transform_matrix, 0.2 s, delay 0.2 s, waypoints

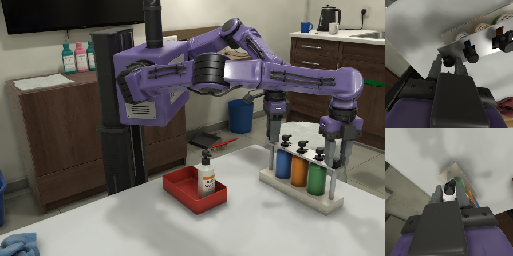R 656 -291 157, 0 0 -100, -93 -36 0, 34. L 482 -142 157, 0 0 -100, 27 -96 0, 34. Base. Camera 495 -1215 594, -23 90 -36, 97 24 -3
right matrix: 0.362 -0.932 0.004 0.656 -0.932 -0.362 -0.002 -0.291 0.003 -0.003 -1.000 0.157; gripper: 0.034
left matrix: 0.962 0.273 0.001 0.482 0.273 -0.962 -0.001 -0.142 0.001 0.001 -1.000 0.157; gripper: 0.034
base: 0.000 0.000 0.000

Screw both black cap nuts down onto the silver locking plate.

right matrix: 0.727 -0.687 -0.003 0.656 -0.687 -0.727 -0.005 -0.291 0.001 0.005 -1.000 0.157; gripper: 0.000
left matrix: 0.749 0.663 -0.005 0.483 0.663 -0.749 -0.006 -0.142 -0.008 0.001 -1.000 0.156; gripper: 0.000
